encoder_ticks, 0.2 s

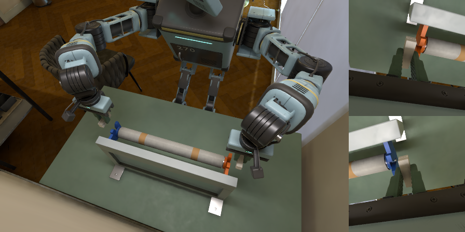R joints 134 22 -87 59 96 -104 36, 635 -191 285, 0 -1 -100, 2 -100 1, 16. L joints 136 35 -90 64 98 -104 32, 620 298 286, -1 1 -100, 3 -100 -1, 16. Torso joints 368. Base. Camera 885 205 883, -49 -22 -85, -35 94 -5
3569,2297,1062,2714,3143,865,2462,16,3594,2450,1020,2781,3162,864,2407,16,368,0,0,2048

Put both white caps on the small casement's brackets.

3561,2310,1077,2746,3146,891,2483,0,3586,2466,1037,2807,3175,885,2423,0,368,0,0,2048
